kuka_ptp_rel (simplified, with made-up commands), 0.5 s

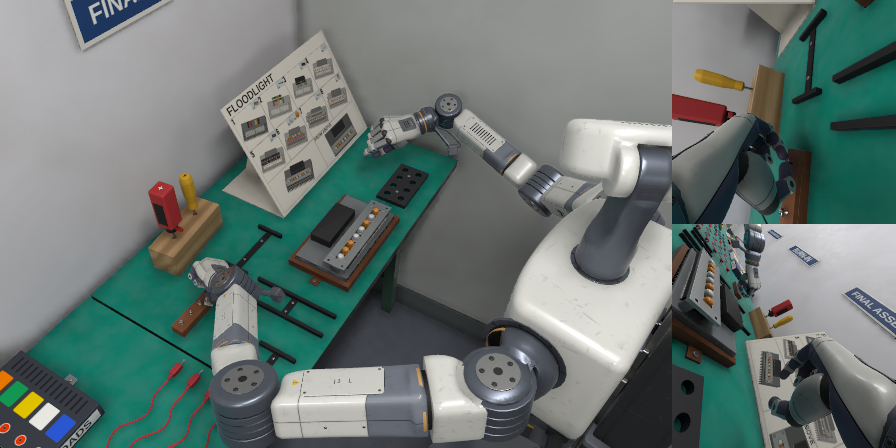R joints 41 36 -12 63 104 -69 -96, 687 -302 102, 56 38 -74, 12 84 53, 15, tips 15 26 124, 15 68 125, 6 44 74, -10 40 66, -21 39 59. L joints 83 44 -106 83 35 -30 30, 718 250 26, 41 30 -86, -76 63 -14, 0, tips 18 -36 106, 20 -54 108, 6 -44 68, -10 -40 60, -21 -40 54. Torso joints 621. Base. Camera -15 653 1068, 45 -52 -72, -75 -66 0

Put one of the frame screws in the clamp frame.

R: GRIP(14.4)
L: PTP_REL {A1 1.43, A2 0.42, A3 -0.21, A4 0.81, A5 1.84, A6 -0.61, A7 -1.26}
L: GRIP(0.2)
L: SET_thumb({thumb_x 0.0, thumb_y 2.7, thumb_z 1.2})
L: SET_index({index_x -0.6, index_y -0.5, index_z 1.1})
L: SET_middle({middle_x 0.1, middle_y -1.1, middle_z -3.3})
L: SET_ring({ring_x 0.1, ring_y -1.0, ring_z -1.2})
L: SET_little({little_x -0.4, little_y -1.1, little_z -1.7})
